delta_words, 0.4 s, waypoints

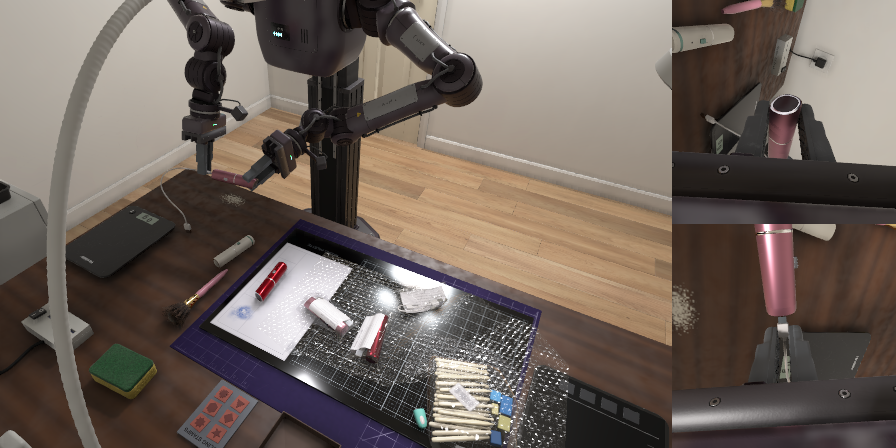R -298 536 855, -13 96 -24, -26 -27 -93, 9. L -188 549 824, -67 33 -67, -6 -92 -39, 26. Camera 716, 1 63 77, 100 -1 0

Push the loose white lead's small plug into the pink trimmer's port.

R right 3 near 1 tipaway 0 close 8 L right 0 close 25
